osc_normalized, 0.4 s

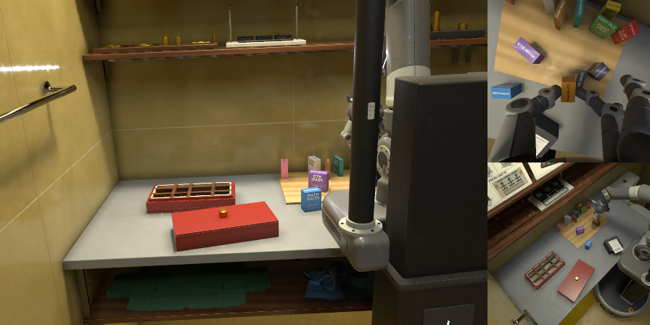R 516 -71 187, 21 -2 -98, 15 -99 5, 22, tips 0 -25 176, 30 100 173, 0 21 178, -30 100 173. Camera -865 492 606, 95 -11 -31, -13 -99 -4

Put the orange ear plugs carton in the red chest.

[0.029, 0.594, -0.024, -0.004, -0.003, 0.323, 0.90, 0.000, 0.000, 0.000, 0.000, 0.000, 0.000, 0.000, 0.000, 0.000, 0.000, 0.000, 0.000]
